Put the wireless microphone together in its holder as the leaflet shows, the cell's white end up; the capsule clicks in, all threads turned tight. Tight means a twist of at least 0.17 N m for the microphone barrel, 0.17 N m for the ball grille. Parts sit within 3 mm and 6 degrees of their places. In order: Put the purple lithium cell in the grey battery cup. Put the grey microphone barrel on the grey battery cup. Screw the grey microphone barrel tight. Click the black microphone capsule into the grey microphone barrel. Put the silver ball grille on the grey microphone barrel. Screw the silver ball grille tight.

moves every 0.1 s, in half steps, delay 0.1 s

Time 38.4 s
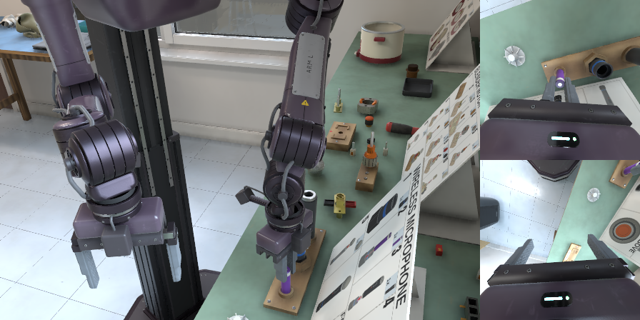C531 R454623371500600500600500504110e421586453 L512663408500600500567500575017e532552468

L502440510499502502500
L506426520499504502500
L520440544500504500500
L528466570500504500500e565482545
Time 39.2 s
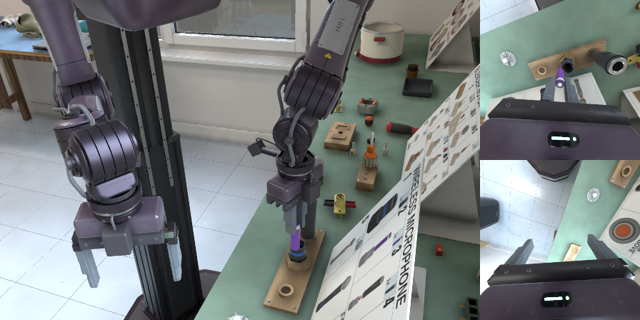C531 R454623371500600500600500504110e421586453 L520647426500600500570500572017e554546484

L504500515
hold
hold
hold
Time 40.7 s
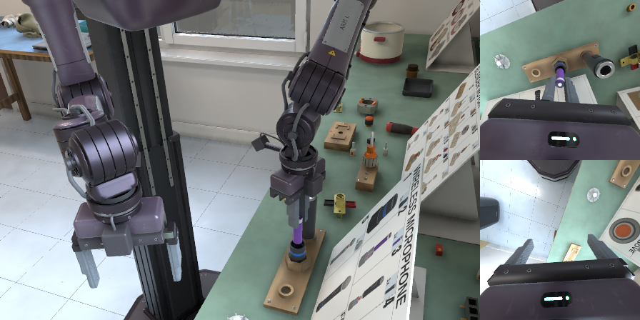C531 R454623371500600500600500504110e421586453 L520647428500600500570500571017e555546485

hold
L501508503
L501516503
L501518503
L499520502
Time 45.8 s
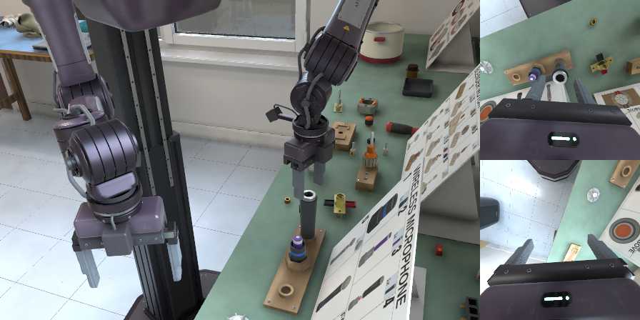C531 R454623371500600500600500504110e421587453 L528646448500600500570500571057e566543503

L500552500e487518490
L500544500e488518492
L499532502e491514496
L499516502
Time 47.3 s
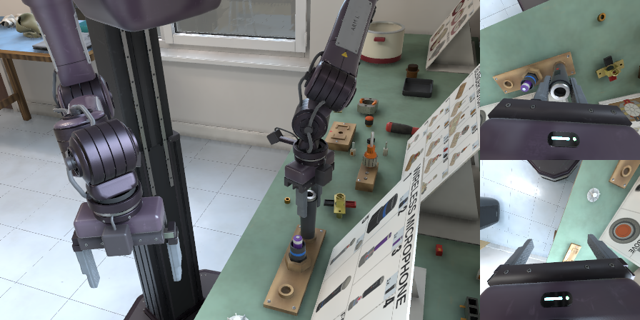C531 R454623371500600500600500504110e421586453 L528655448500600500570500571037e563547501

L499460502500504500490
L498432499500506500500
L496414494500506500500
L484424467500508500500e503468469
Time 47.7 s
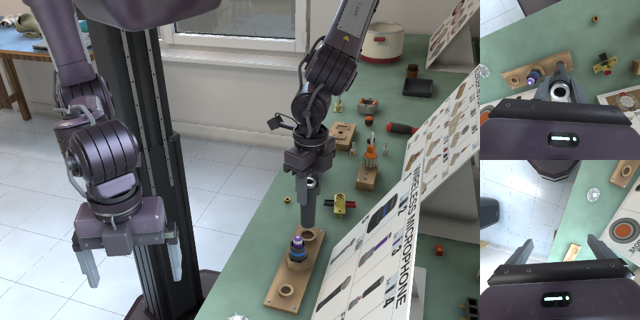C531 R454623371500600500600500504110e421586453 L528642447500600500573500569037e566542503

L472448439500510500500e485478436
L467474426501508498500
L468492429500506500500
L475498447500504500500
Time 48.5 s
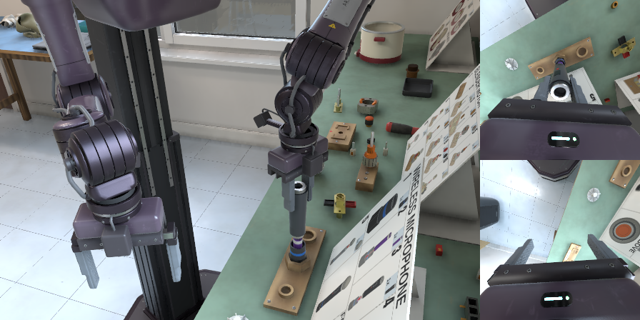C531 R454623371500600500600500504110e421586453 L520636428500600500578500563037e558540485

hold
hold
hold
hold
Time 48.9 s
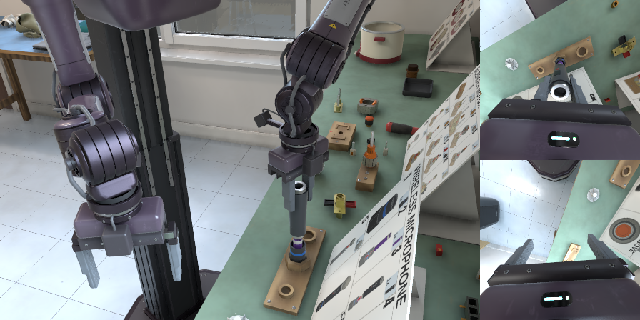C531 R454623371500600500600500504110e421586453 L520636428500600500578500563037e558540485

hold
L500500504
L501506503
L499510502
L499510502
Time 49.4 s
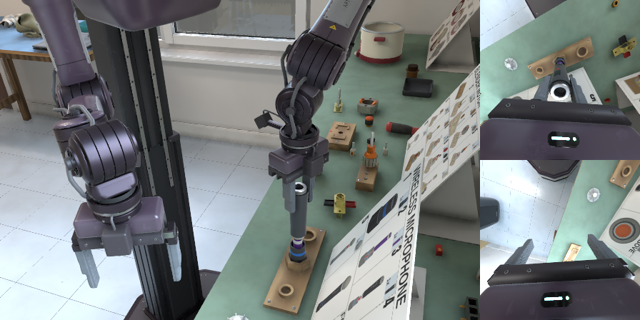C531 R454623371500600500600500504110e421586453 L520637428500600500578500563037e558541485

L499510502
L498510504
L498508504
L499508502
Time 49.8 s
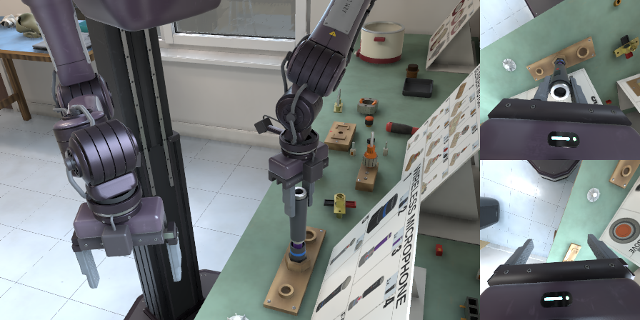C531 R454623371500600500600500504110e421586453 L520640428500600500578500563037e558542485

L499510502
L499510502
L499508502
L499508502
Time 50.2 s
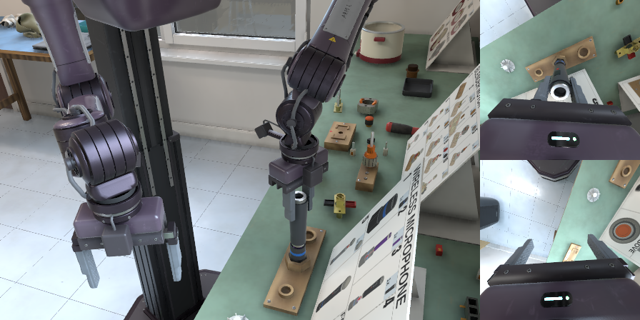C531 R454623371500600500600500504110e421586453 L521642428500600500578500563037e557543485

L499510502
L499510502
L499498502
hold
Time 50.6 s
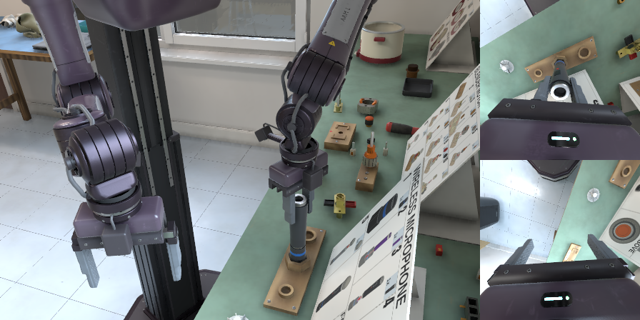C531 R454623371500600500600500504110e421586453 L520643428500600500578500563037e556543485

hold
hold
hold
hold
L499498502500528500500
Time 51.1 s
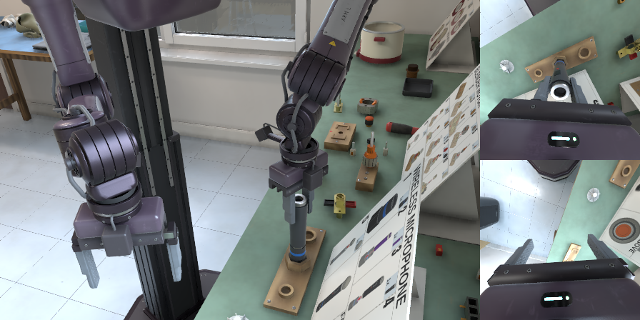C531 R454623371500600500600500504110e421586453 L520643428500600500580500561037e556544485

L499498502500558500500
L499498502500582500500
L499498502500600500500e501468478
L499498502500608500500
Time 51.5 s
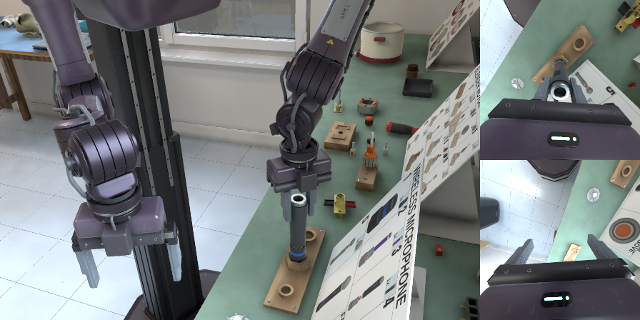C531 R454623371500600500600500504110e421586453 L520643428500600500600500509037e557539482

L499498502500610500500
L498498504500610500500e495466476
L498498504500608500500
L498498504500608500500e492464474
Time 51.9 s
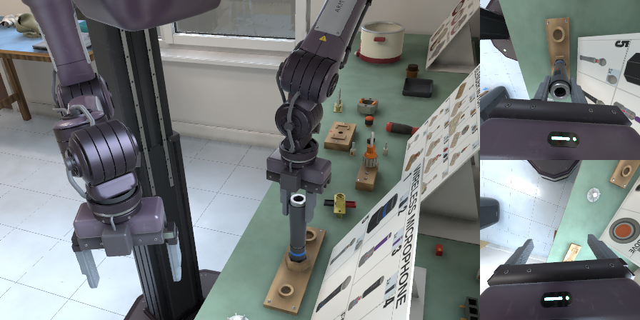C531 R454623371500600500600500504110e421586453 L520643428500600500573500432037e556532477

L498498504500610500500
L501500503500610500500e490480483
L501500503500608500500e496492494
L501500503498610499500e497500497
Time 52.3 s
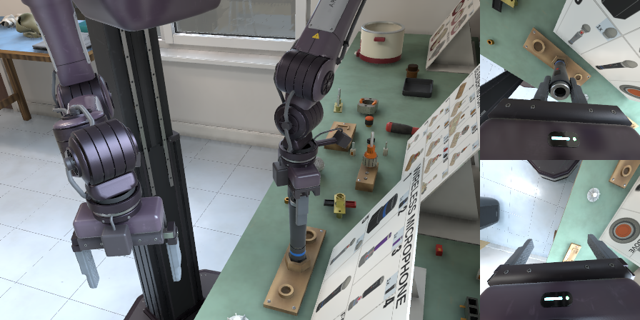C531 R454623371500600500600500504110e421586453 L520643428499600501499501400037e555527474

L501498503498610499500e499496497
L501498503500608500500e500500500
L501500503500610500500e501502503
L501500503498610499500e498502499
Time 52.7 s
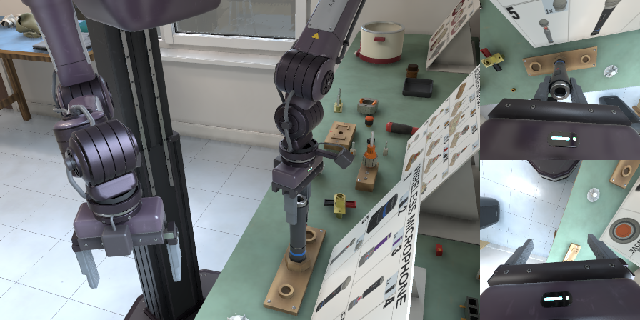C531 R454623371500600500600500504110e421586453 L520643428499600501425500434037e555526474

L501500503498610499500e497498497
L501500503498610499500e500500500
L502498501500610500500e500502500
L502498501500610500500e497500497
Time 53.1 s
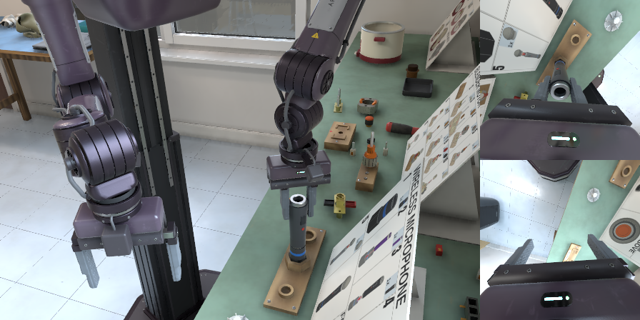C531 R454623371500600500600500504110e421586453 L520643428500600500401500511037e555526474

L502500501500608500500e497498497
L499500502498608499500e500498500
L499500502498606499500e498504499
L500498500500592500500e498500499
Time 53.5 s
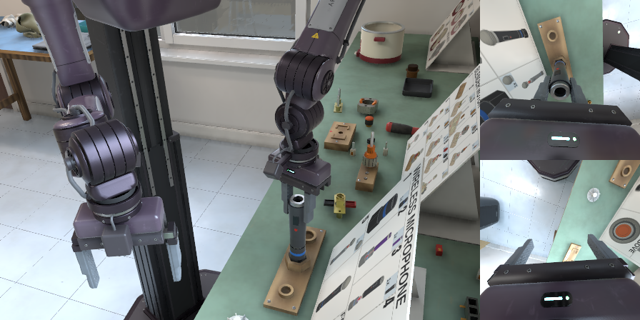C531 R454623371500600500600500504110e421586453 L520643428500600500440500580037e555526473

L502498501500570500500e497500497
L501498503498540499500
hold
hold
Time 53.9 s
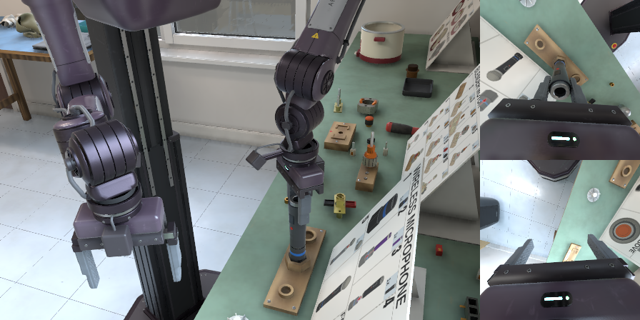C531 R454623371500600500600500504110e421586453 L520643428500600500470500595037e555525473

L499498502500500500500
hold
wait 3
L499500502498500499510
hold
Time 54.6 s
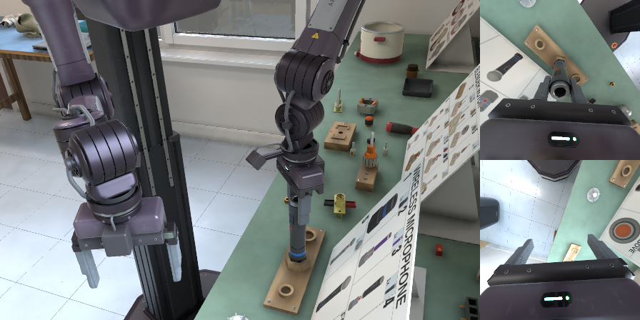C531 R454623371500600500600500504110e421586453 L520643428500600500470500595037e555525473

hold
hold
hold
hold
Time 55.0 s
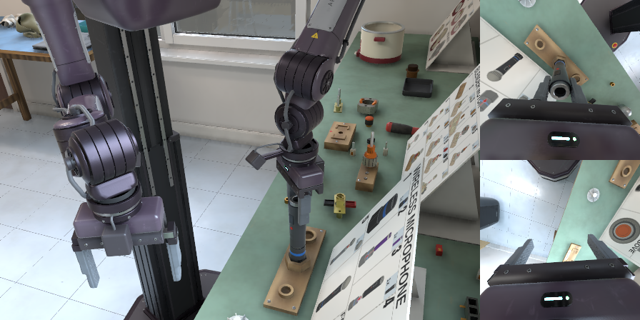C531 R454623371500600500600500504110e421586453 L520643428500600500470500595047e555526473

L499498502500486500500
L498498504500462500500
L500498504500436500500
L501498503500414500500
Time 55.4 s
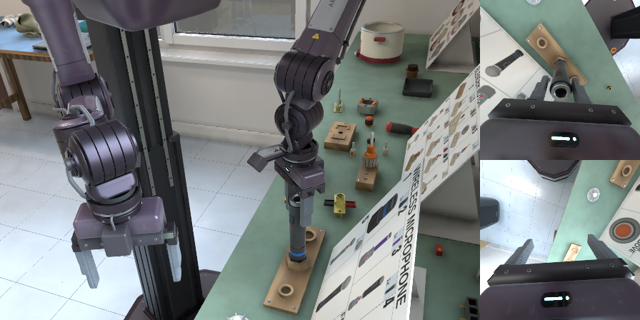C531 R454623371500600500600500504110e421586453 L520643428500600500445500584047e556528475

L501500503500402500500
L499500502500400500500
L499498502500398500500
L499498502500398500500
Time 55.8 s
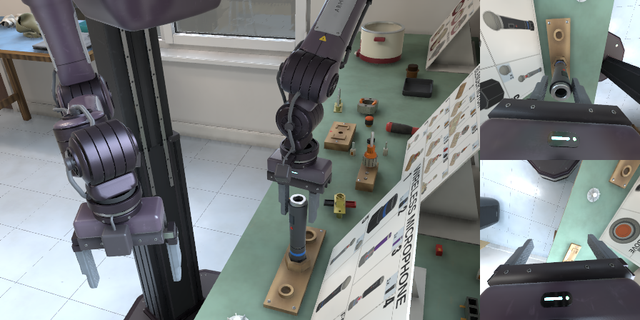C531 R454623371500600500600500504110e421586453 L520643428500600500405500532047e557535480

L499498502500398500500
L499500502500398500500
L499500502501400498500
L498498504501400498500
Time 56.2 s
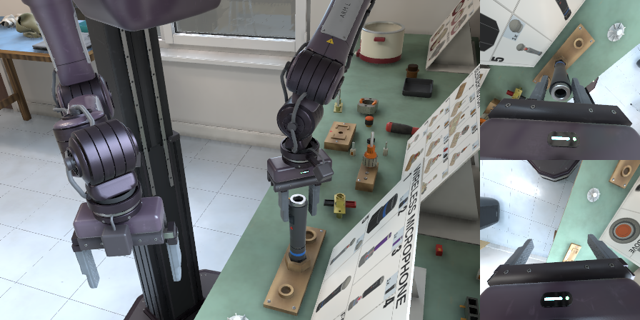C531 R454623371500600500600500504110e421586453 L520643428499600500410500457047e557542484

L499498502498398499500
L499500502498398499500
L498500504500398500500
L499498502500398500500
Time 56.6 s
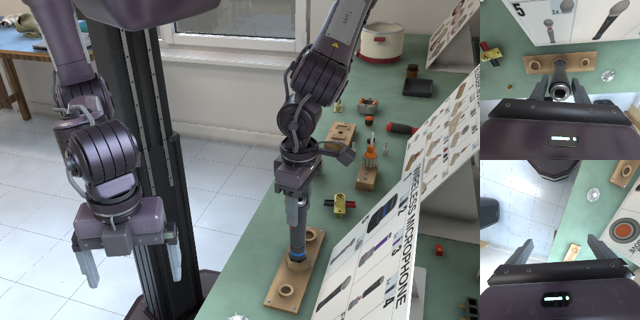C531 R454623371500600500600500504110e421586453 L520643428500600500466500406047e555549488

L499498502500400500500
L499500502500400500500e490518507
L499500502500398500500
L499498502500398500500e493510501
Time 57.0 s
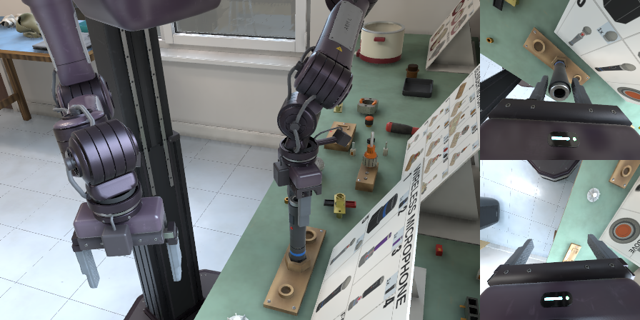C531 R454623371500600500600500504110e421586453 L520643428500600500542500409047e553554491

L498498504500400500500e496504498
L499498502500398500500e501496494
L499498502500408500500
L499498502500424500500e497500497
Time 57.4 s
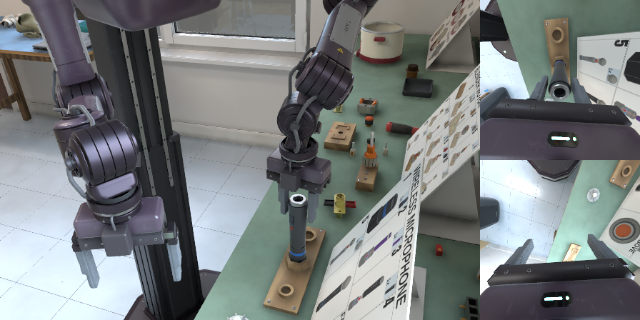C531 R454623371500600500600500504110e421586453 L521643428500600500596500471047e553554491

L498500504500450500500e501492492
L500498500500478500500
hold
hold
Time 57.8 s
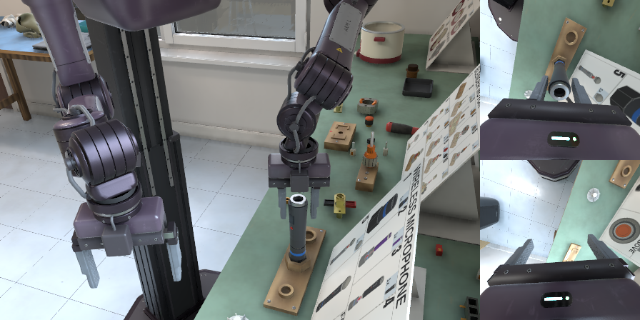C531 R454623371500600500600500504110e421586453 L520643428500600500600500493047e553553490

L498498504500500500483
hold
hold
hold
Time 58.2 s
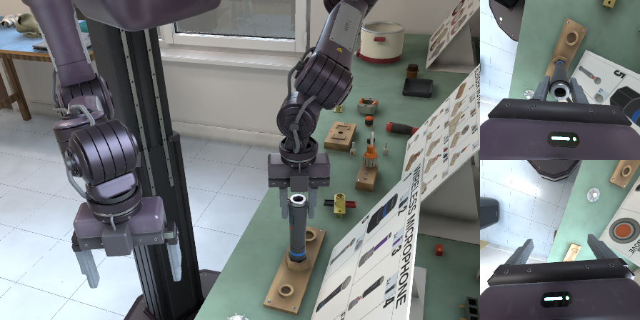C531 R454623371500600500600500504110e421586453 L520643428500600500600500493037e553553490

hold
hold
hold
L501500503500500500490
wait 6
L499500502500526500500
L499500502498554499500
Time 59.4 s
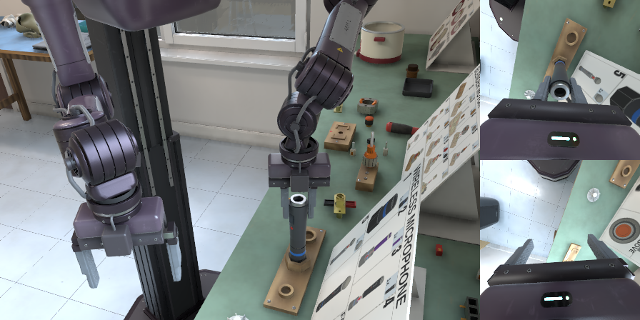C531 R454623371500600500600500504110e421586453 L520643428500600500598500480037e554553490

L499500502498578499500
L499500502500594500500
L499500502500600500500e508470482
L499500502500600500500
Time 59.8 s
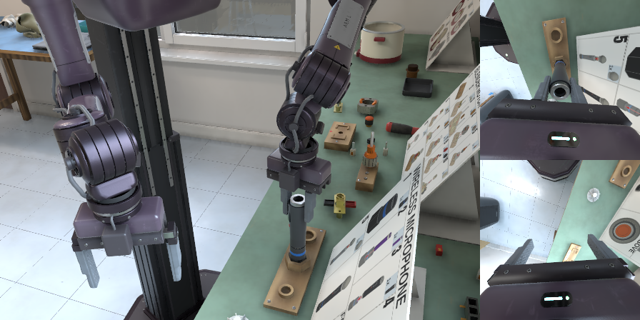C531 R454623371500600500600500504110e421586453 L520643428500600500569500427037e555548488

L501500503500600500500
L501500503498602499500
L499500502498602499500
L500500500500602500500e502468477
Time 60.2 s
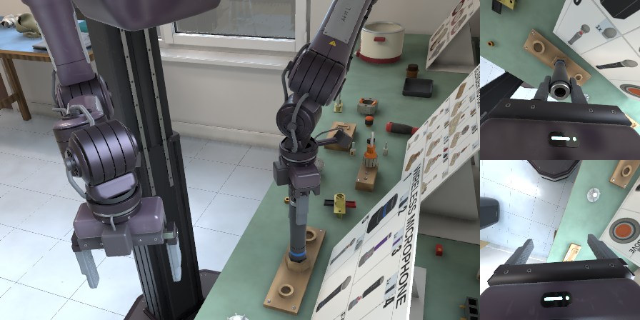C531 R454623371500600500600500504110e421586453 L520643428500600500499500400037e557542484

L500500500500602500500
L499500502498600499500
L499500502498600499500
L500500500500602500500
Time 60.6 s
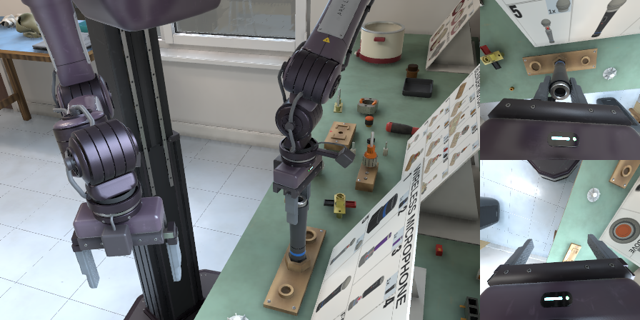C531 R454623371500600500600500504110e421586453 L520643428500600500429500429037e557536480

L500500500500602500500e494464475
L499500502498600499500
L499500502498600499500
L499500502500602500500
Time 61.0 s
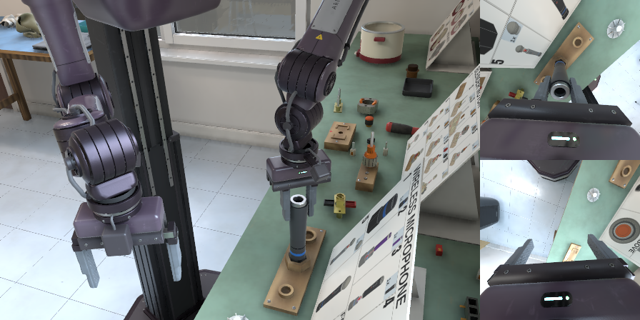C531 R454623371500600500600500504110e421586453 L520643428500600500400500499037e556528475

L502500501500602500500e494484489
L499500502500602500500e500496500
L499500502500600500500e498500499
L499500502500600500500e497498497
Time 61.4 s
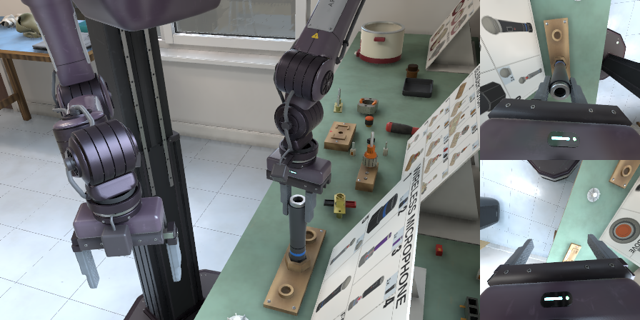C531 R454623371500600500600500504110e421586453 L520643428500600500428500569037e555526473

L501500503499602502500e500502500
L499500502499600502500
L499500502500584500500
L499500502498564499500
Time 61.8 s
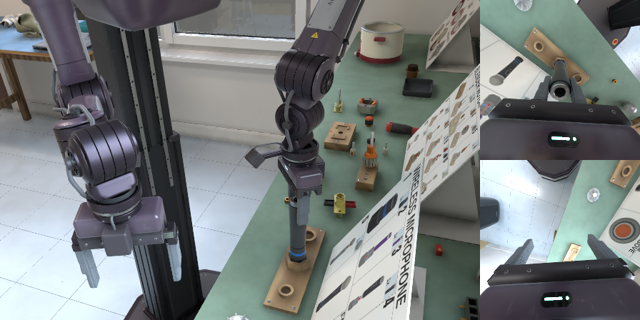C531 R454623371500600500600500504110e421586453 L520643428500600500491500600037e554523471

L499500502498536499500
hold
hold
L499500502500500500510
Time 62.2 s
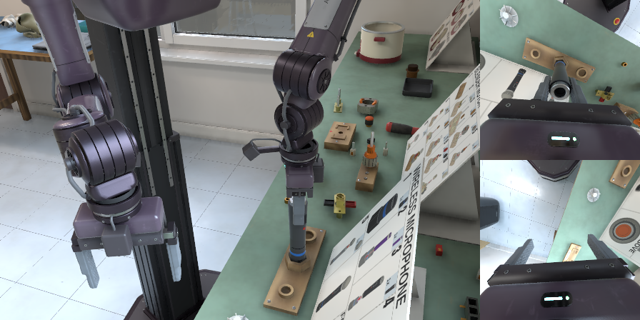C531 R454623371500600500600500504110e421586453 L520643428500600500507500600037e553522471

hold
hold
hold
hold
hold
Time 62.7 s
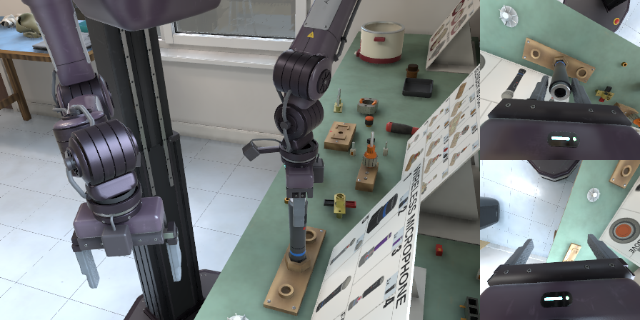C531 R454623371500600500600500504110e421586453 L520644428500600500507500600047e553522470

L501498503500494500500
L501498503500472500500
L499498502500444500500
L501500503500418500500
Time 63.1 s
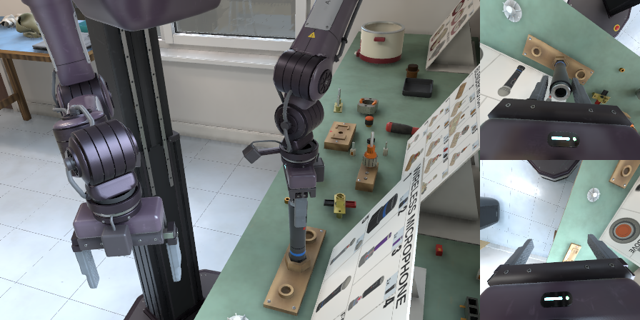C531 R454623371500600500600500504110e421586453 L520643428500600500485500599047e554524472

L501500503500400500500
L501498503500392500500
L499498502500392500500
L498500504501392498500
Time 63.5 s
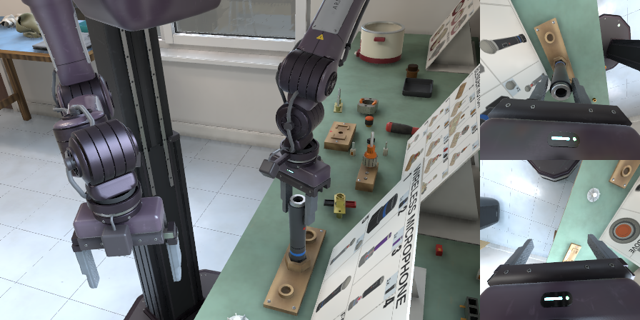C531 R454623371500600500600500504110e421586453 L520643428499600500419499559047e557532477

L498500504501390498500
L499500502498392499500
L499498502498392499500
L499498502500390500500
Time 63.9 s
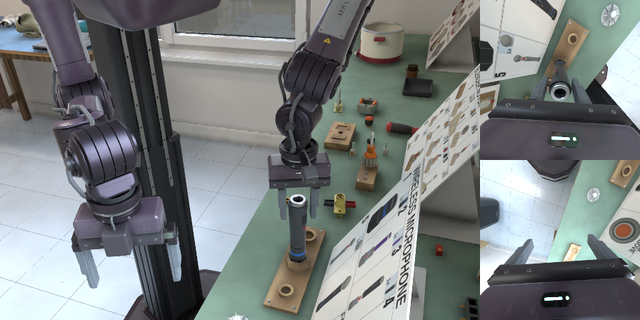C531 R454623371500600500600500504110e421586453 L520643428500600500402500480047e557540483

L499500502500390500500
L501500503500392500500
L499498502500392500500
L499498502500392500500
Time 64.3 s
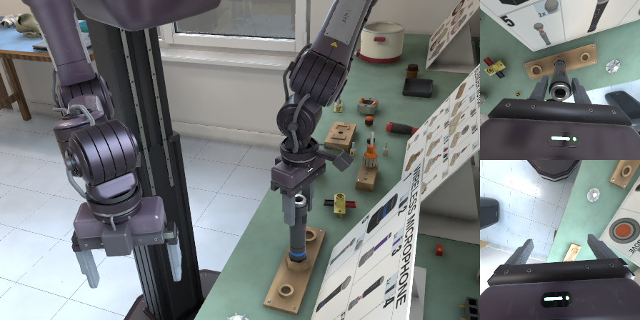C531 R454623371500600500600500504110e421586453 L520643428499600500449500414047e556547487

L499500502501390498500
L501500503501390498500
L499500502500392500500
L499498502500392500500
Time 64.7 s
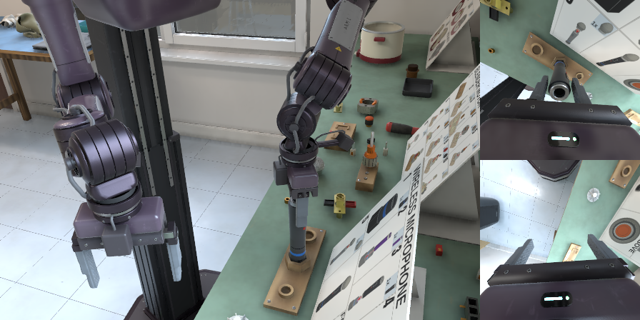C531 R454623371500600500600500504110e421586453 L520643428500600500539500408047e554553491

L498498504500392500500e497506501
L499500502500390500500e501498498
L500498500500392500500e500496496
L498498504500410500500
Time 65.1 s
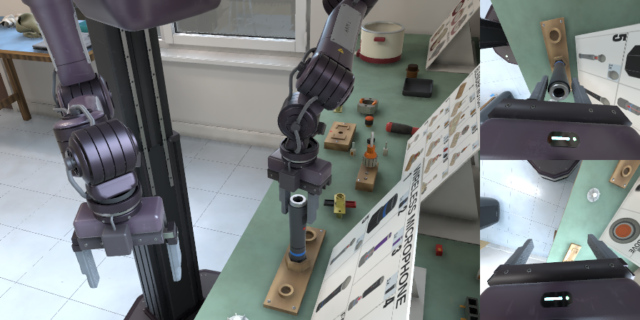C531 R454623371500600500600500504110e421586453 L520643428500600500590500457047e553554491

L499498502500432500500e498502499
L499500502500462500500
L499498502500486500500
L499498502500498500500
